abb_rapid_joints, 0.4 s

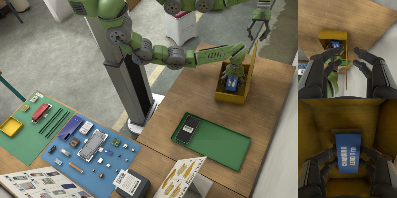R joints -21 27 28 42 40 -119 -121, 588 -2 29, 0 0 -100, -100 -4 0, 54, tips 18 -32 146, 18 38 147, -18 37 146, -18 -33 146. L joints 11 39 39 30 88 -142 -121, 659 183 217, 3 -50 -86, 100 6 0, 29, tips 19 23 147, 18 -23 147, -18 -22 147, -18 23 147. Torso joints 763. Base. Camera 636 -896 1128, -35 48 -80, 91 37 -17
T_ROB_R: MoveAbsJ [-21.0,27.0,27.7,41.9,40.4,-119.0,-120.9], vmax, fine, tool0;
T_ROB_R: g_MoveTo 53.8;
T_ROB_R: Set_thumb [18.4,-32.3,146.2];
T_ROB_R: Set_index [18.4,37.5,146.6];
T_ROB_R: Set_middle [-18.4,37.0,146.5];
T_ROB_R: Set_ring [-18.4,-32.8,145.6];
T_ROB_L: MoveAbsJ [11.0,39.4,39.2,30.5,87.7,-142.3,-120.9], vmax, fine, tool0;
T_ROB_L: g_MoveTo 29.1;
T_ROB_L: Set_thumb [18.9,22.6,147.1];
T_ROB_L: Set_index [18.4,-22.5,146.7];
T_ROB_L: Set_middle [-18.4,-22.4,146.8];
T_ROB_L: Set_ring [-18.4,22.6,146.7];
Set_torso [763.5];
Set_base [0.0,0.0,0.0];

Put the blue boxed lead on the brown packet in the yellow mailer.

T_ROB_R: MoveAbsJ [-20.9,27.2,27.4,41.6,40.4,-118.9,-121.0], vmax, fine, tool0;
T_ROB_R: g_MoveTo 83.5;
T_ROB_R: Set_thumb [18.4,-49.2,146.1];
T_ROB_R: Set_index [18.4,49.4,146.6];
T_ROB_R: Set_middle [-18.4,48.8,146.5];
T_ROB_R: Set_ring [-18.4,-54.6,146.2];
T_ROB_L: g_MoveTo 29.5;
T_ROB_L: Set_thumb [18.9,23.1,147.2];
T_ROB_L: Set_index [18.4,-22.8,146.9];
T_ROB_L: Set_middle [-18.4,-22.6,147.0];
T_ROB_L: Set_ring [-18.4,23.0,146.7];
Set_base [-0.1,0.0,0.0];
